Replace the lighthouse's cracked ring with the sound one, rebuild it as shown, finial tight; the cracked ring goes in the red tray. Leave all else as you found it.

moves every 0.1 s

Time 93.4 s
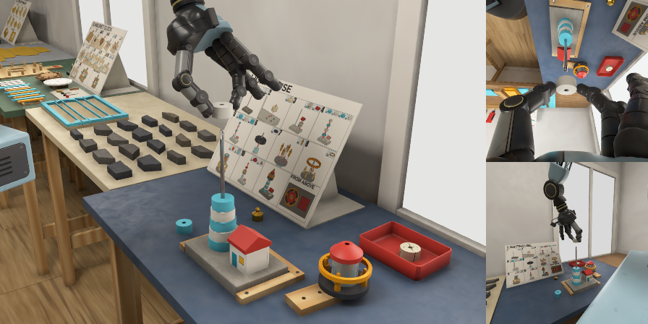C521 R489561485532588464579496561036t500468676i530610667m500527678r470611668e409416454

R500510500
hold
R500500500
hold
R500501499
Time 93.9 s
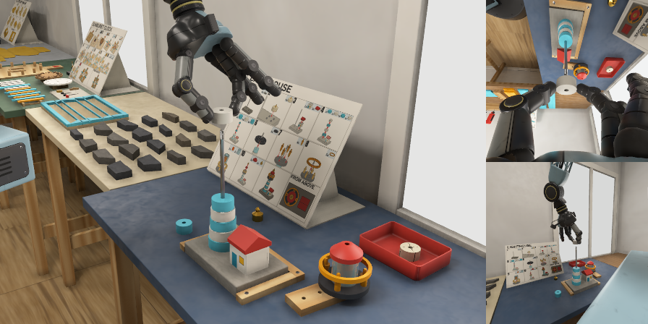C521 R489563485532588464579496561036t500468676i530610667m500527678r470611668e411417455

R500504499
R499508499
R499510500
R500509500
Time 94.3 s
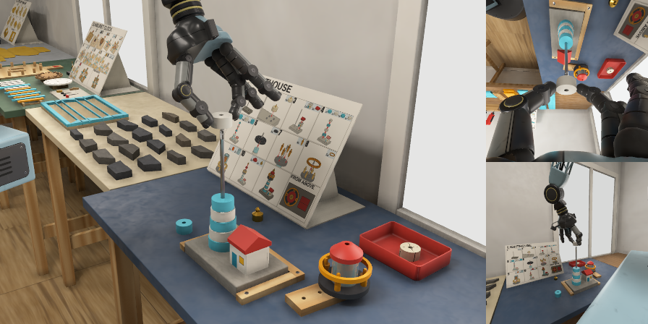C521 R489565485532588464579496561036t500468676i530610667m500527678r470611668e413418456

R500507500
R500505500
R500503500
hold
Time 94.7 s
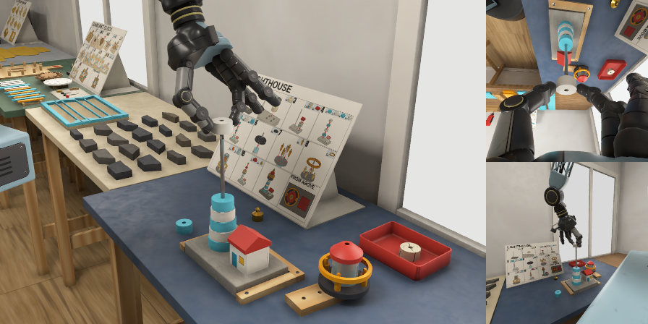C521 R489567485532588464579496561036t500468676i530610667m500527678r470611668e415418457

hold
hold
R499505500
R499509500
R500512500
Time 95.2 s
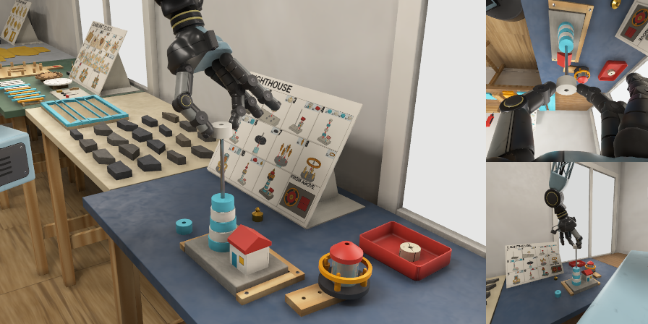C521 R489570485532588464579496561036t500468676i530610667m500527678r470611668e416419457

R500511500
hold
hold
R500500500
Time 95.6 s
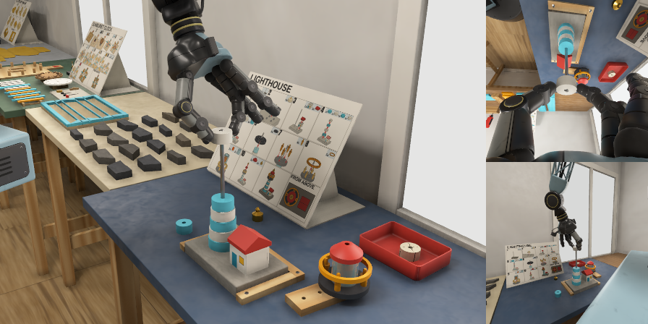C521 R489572485532588464579496561036t500468676i530610667m500528678r470611668e418420459

hold
R500502500
R500508500e509504500
R500517500
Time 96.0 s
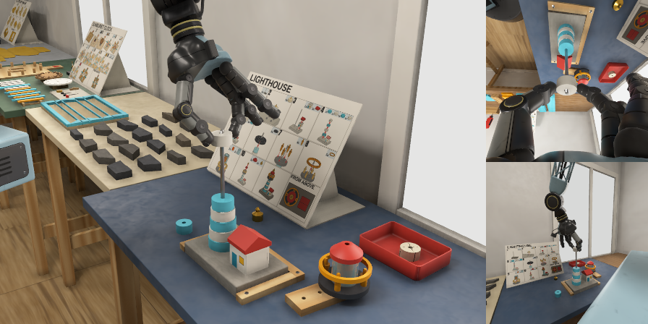C521 R489574485532588464579496561036t500468676i530610667m500528678r470611668e420420459

R500528500
R500536500
R499540500
R500540499
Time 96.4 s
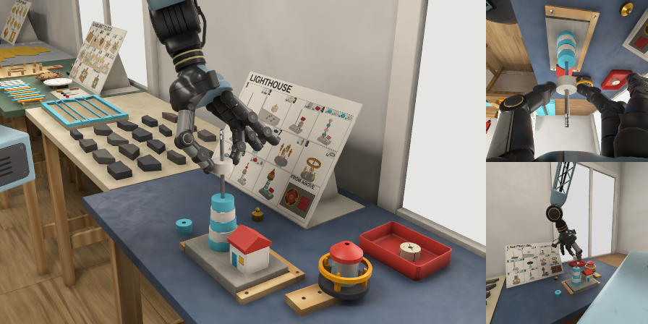C521 R489589485532588464579496561036t500468676i530610667m500528678r470611668e431426464

R499535500e529519516
R499530500e524517513
R500521500e517513509
R500514500t500502499m500497499r500505497
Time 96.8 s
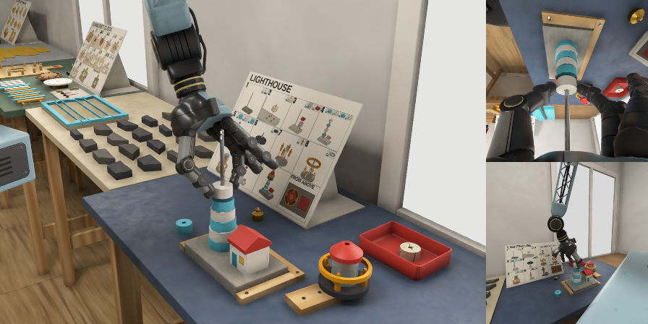C521 R489600485532588464579496561036t500468676i530610667m500528678r470611668e441434470

R500506500t500501500m500499500r500502499
R499503499t500499500m500501500r500499500
hold
Rt500499500m500501500r500497502
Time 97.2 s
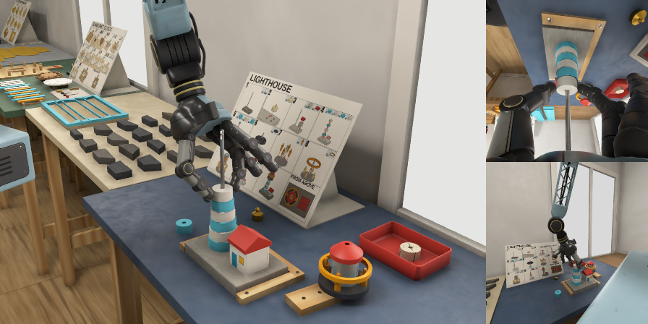C521 R489601485532588464579496561038t500468676i530610667m500529678r470610668e442435471

Rt500498500m500501500r500497502
Rt500496500m500503500
Rt500493500i500505497m500507500r500504498
Ri500509494m500507500r500511492
Ri500510493r500513490
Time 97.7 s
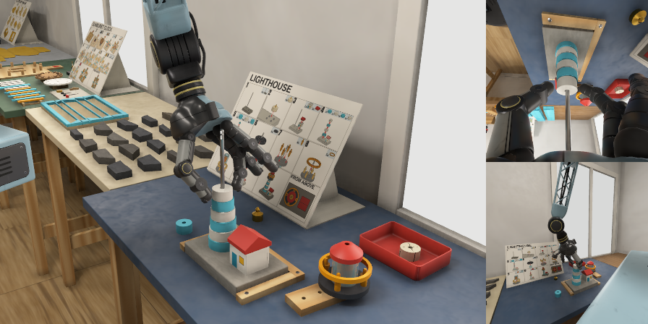C521 R489601485532588464579496561050t500462676i530615665m500535678r470613666e442435471

Ri500508494r500510492
R500499501i500506495r500506495
R500492501r500503497
R498485503
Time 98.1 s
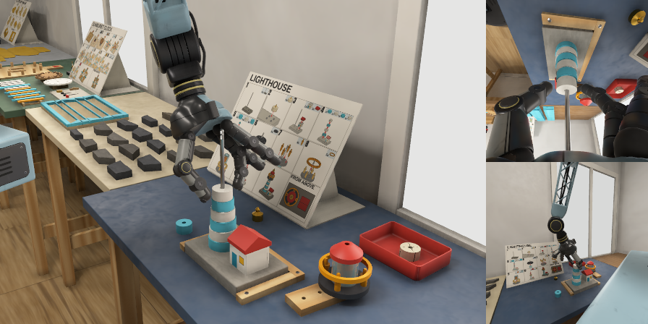C521 R489601485532588464579496561053t500460676i530624658m500537678r470623658e441434471

R490484509r500502498
R482491517r500505496
R478501523
R478509524r500502498
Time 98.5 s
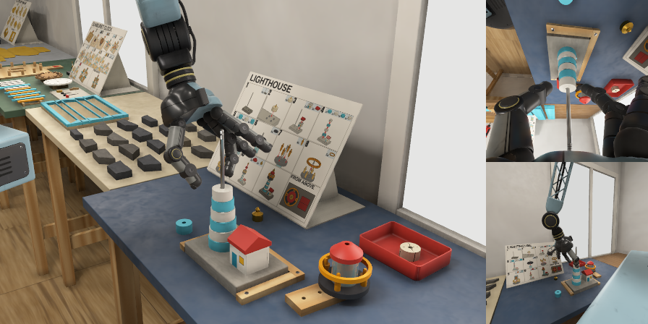C521 R483597491532588465579495561053t500460676i530624657m500537678r470625657e437431472

R481518520e510513520
R485526518e516519523
R484535519e521526530
R481541524e521532538
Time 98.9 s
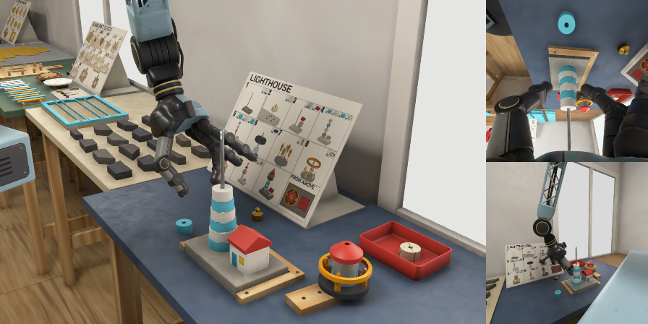C521 R476606499532588464579496561054t500460676i530624657m500537678r470625657e442439482

R479542526
R480538526
R484527521
R488518514
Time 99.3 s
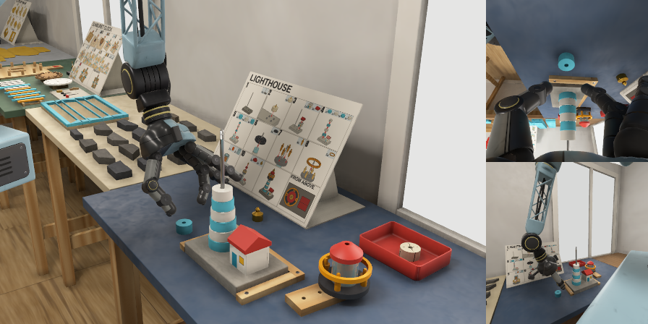C521 R468622509532587464579496561054t500460676i530624657m500537678r470625657e448451498

R494508507
hold
R500500500
hold
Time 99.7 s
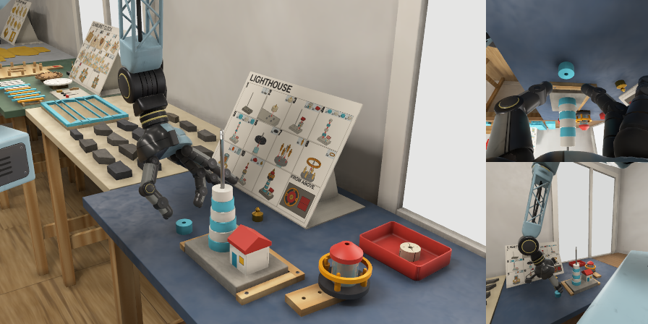C521 R467624511532588464579495561054t500460676i530624657m500537678r470625657e448453500

R500501500
R500506500
R500512500e508511505
R500519500
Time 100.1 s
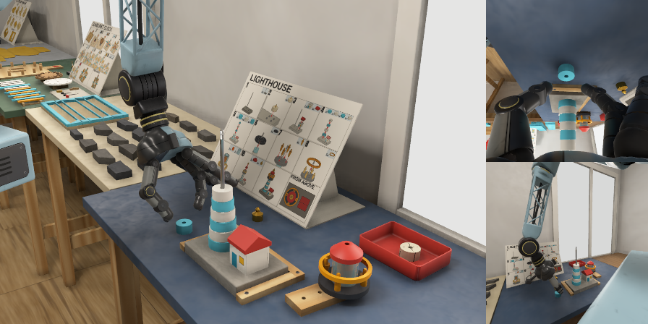C521 R467626511532588464579496561054t500460676i530624657m500537678r470625657e449455502

R500521500
R500518499
R500512500500500500500
R500506500
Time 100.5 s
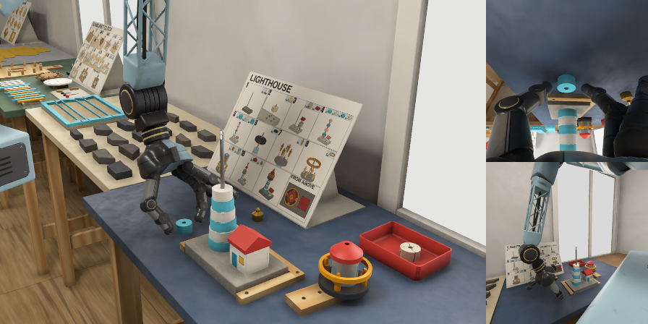C521 R467633511532588464579496561054t500460676i530624657m500537678r470625657e452462506

hold
R500500500
Rt500501500m500498500
Rt500505500m500494500
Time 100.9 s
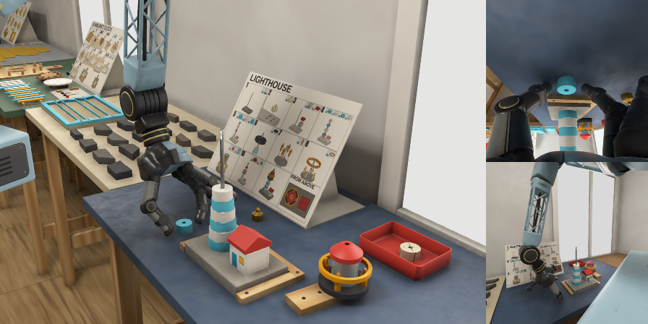C521 R467634511532588464579496561053t500460676i530624657m500537678r470625657e452462506

hold
Rt500505500m500494500
Rt500505500m500494500
Rt500505500m500494500
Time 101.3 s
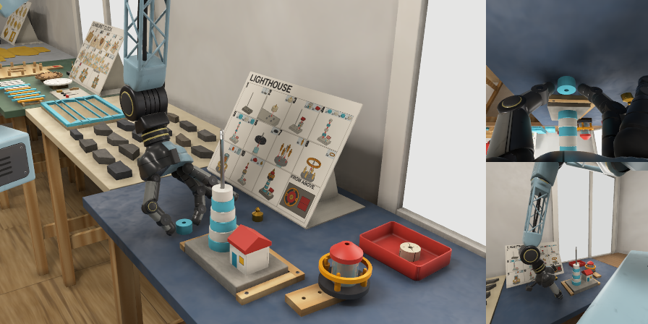C521 R467634511532588464579496561040t500466676i530624657m500530678r470625657e452462506

Rt500505500m500494500
Rt500505500m500494500
Rt500501500m500499499
Rt500502499i500498502m500495498r500498502
